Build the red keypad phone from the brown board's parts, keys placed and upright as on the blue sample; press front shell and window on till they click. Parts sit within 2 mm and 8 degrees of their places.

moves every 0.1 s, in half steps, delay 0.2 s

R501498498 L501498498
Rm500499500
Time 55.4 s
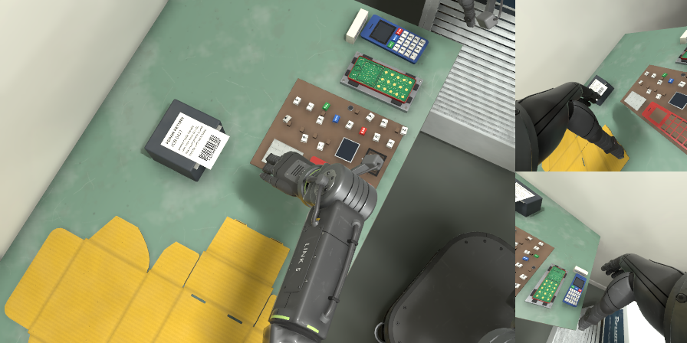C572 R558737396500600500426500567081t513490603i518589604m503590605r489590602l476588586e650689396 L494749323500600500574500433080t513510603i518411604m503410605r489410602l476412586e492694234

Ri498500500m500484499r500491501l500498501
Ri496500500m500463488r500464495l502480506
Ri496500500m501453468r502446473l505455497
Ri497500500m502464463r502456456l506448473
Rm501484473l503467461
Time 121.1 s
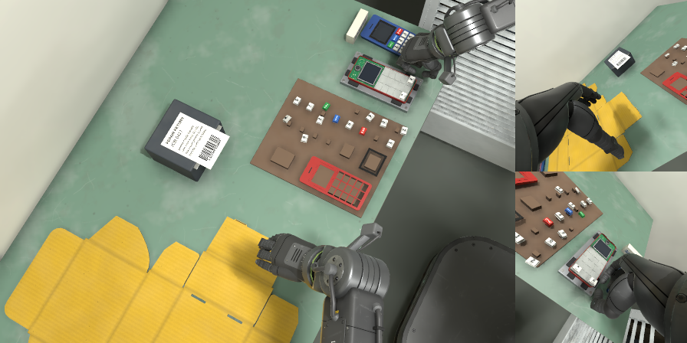C572 R554791390521597488415524546005t514527590i515552591m506536562r492534555l482533550e637724404 L493749291500600500588500453080t513510603i518411604m503410605r489410602l476412586e513694204

R488492479503496508500
R477492465507492514500
R466492451507490517500
R457496437508490520500
R449500427509490522500
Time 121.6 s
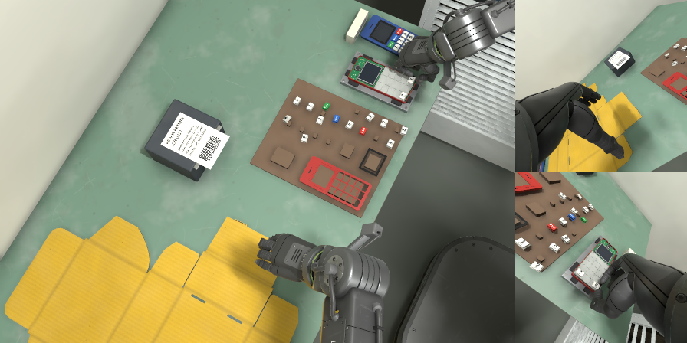C572 R552790388517598491413520544005t514527590i515552591m506536562r492534555l482533550e636725404 L493749291500600500588500453080t513510603i518411604m503410605r489410602l476412586e513694204

R449506427509490522500
R452512433509490522500
R461518446507490519500
R472520460507492514500
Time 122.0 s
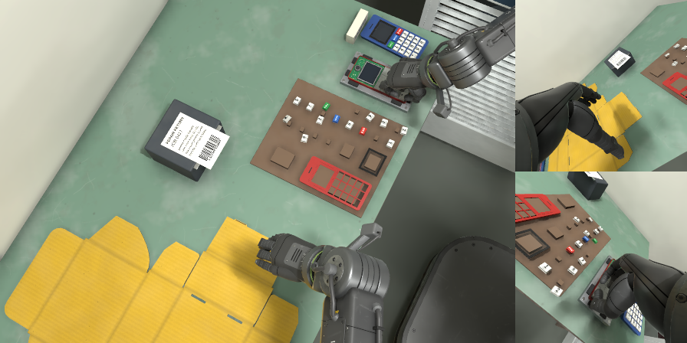C572 R543790376506600497408506540005t514527590i515552591m506536562r492534555l482533550e628729403 L493749291500600500588500453080t513510603i518411604m503410605r489410602l476412586e513694204

R485520475
R493516488
R498512495
R501506498499500502500
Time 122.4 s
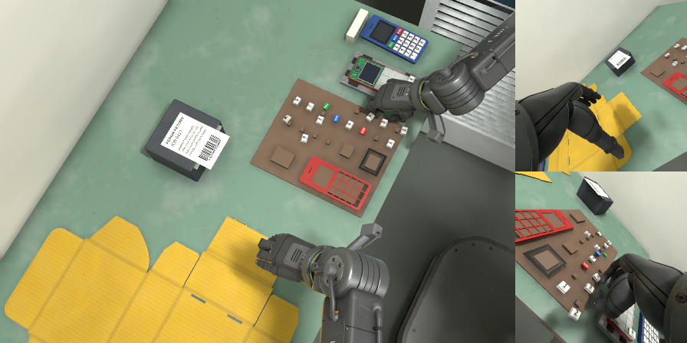C572 R537794369497600502406496535005t514527590i515552591m506536562r492534555l482533550e622734402 L493749291500600500588500453080t513510603i518411604m503410605r489410602l476412586e513694204

hold
hold
R502498501
hold
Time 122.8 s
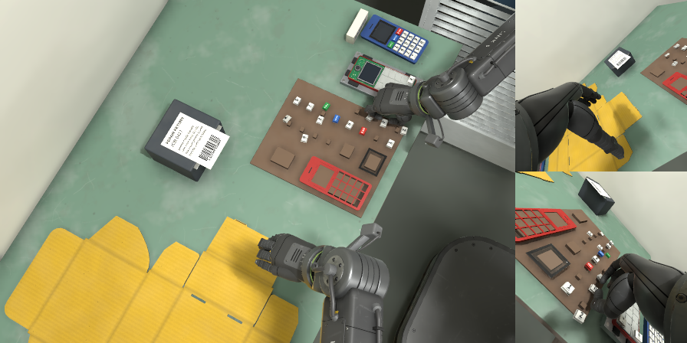C572 R536795368496600501406496535005t514527590i515552591m506536562r492534555l482533550e621735402 L493749291500600500588500453080t513510603i518411604m503410605r489410602l476412586e513694204

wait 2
R505496504499502497500
R513492511497504492500e501486503
R524488525493508486500e513478506
R535488539493510483500e525474508
R549488555492510480500e540468508
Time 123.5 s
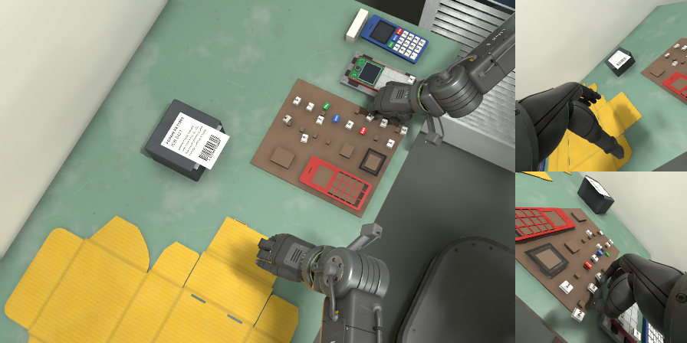C572 R537795369498600501407498536005t514527590i515552591m506536562r492534555l482533550e622734402 L493749291500600500588500453080t513510603i518411604m503410605r489410602l476412586e513694204

R559490566491510478500
R560490569491510478500
R555492562490510480500
R542496547493508483500
